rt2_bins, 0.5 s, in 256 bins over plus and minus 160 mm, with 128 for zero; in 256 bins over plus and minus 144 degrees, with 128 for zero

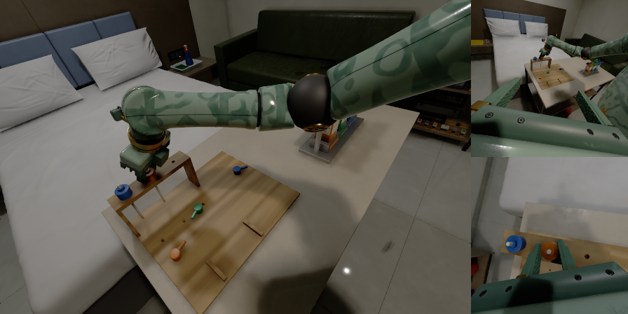R 570 -514 151, 40 -21 -89, -46 -89 0, 32. L 395 108 425, 14 -93 -35, -99 -13 -6, 110. Base. Camera 350 -117 509, -1 -74 -67, -99 12 -12

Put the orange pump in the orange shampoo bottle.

0 128 128 146 128 128 128 255 128 128 128 128 128 128 0 128 128 128
